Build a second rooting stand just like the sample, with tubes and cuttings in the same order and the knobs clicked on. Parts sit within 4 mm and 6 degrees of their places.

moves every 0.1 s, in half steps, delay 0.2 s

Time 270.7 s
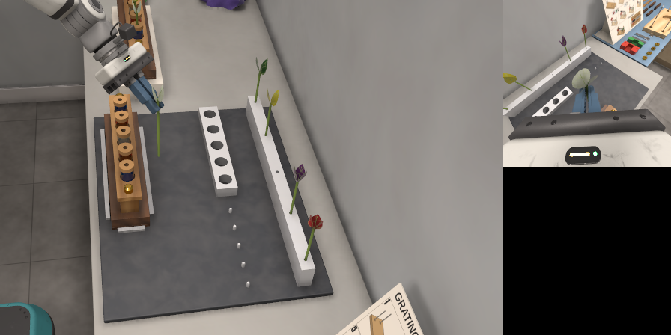C545 R466713500566564461449501414004e365615484

R468508494
R489510497
hold
R500502500
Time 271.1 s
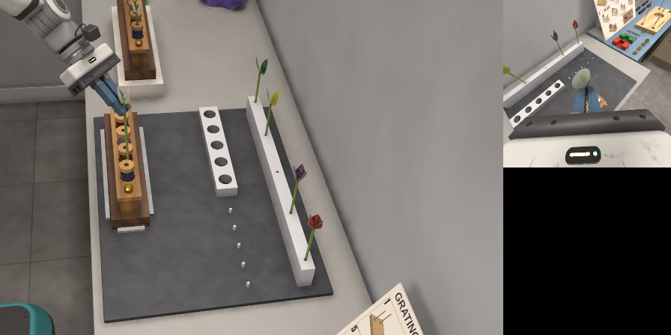C545 R455713498566564461448501414004e359614481

hold
hold
hold
R500512500
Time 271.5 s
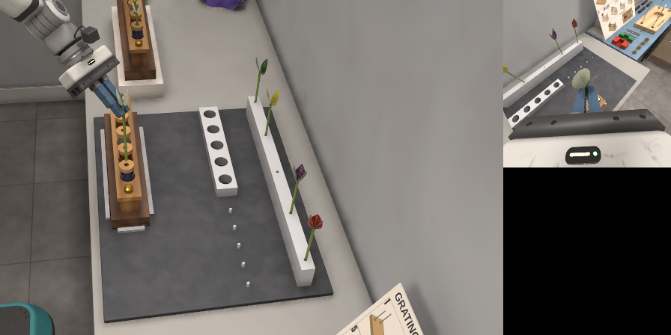C545 R455714497566564461448501414004e359614482

R500526500
R500536500
R500540500
R498552500
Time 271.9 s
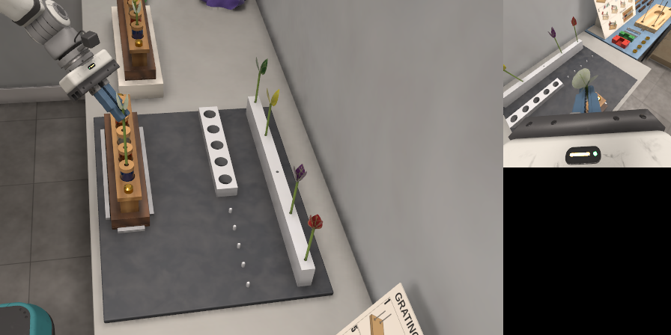C545 R455717497566564461448501415004e361615483

R500566500
R500574500
R500576498
R498574499
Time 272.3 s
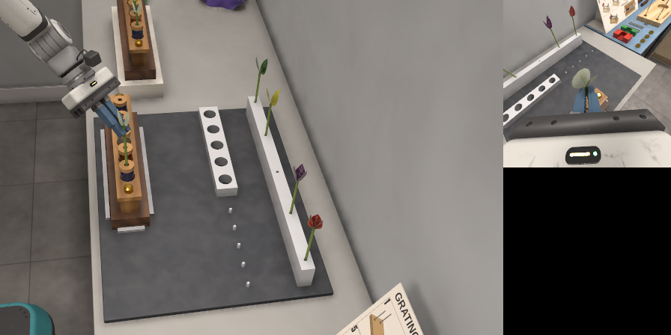C545 R455729497566564461448501414004e369617488

R500570500
R500556500
R500538500
R498518499
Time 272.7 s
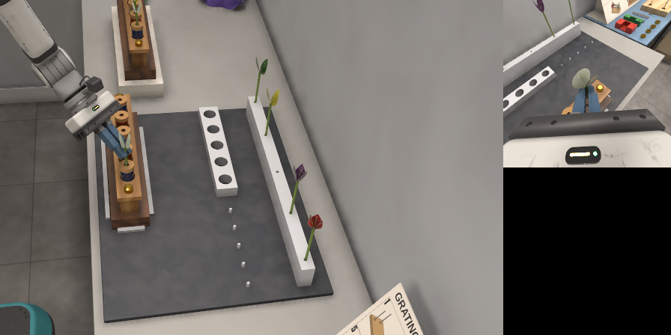C545 R455745497566564461448501414004e384624498

hold
R498502500500500502500
R500502500
hold
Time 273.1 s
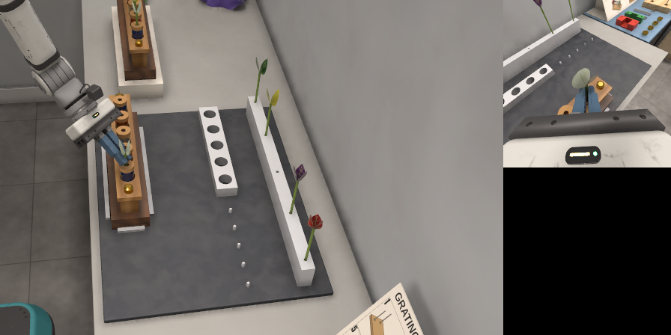C545 R455747497566564461448501414004e385625499

R500502500500500502514
hold
hold
hold
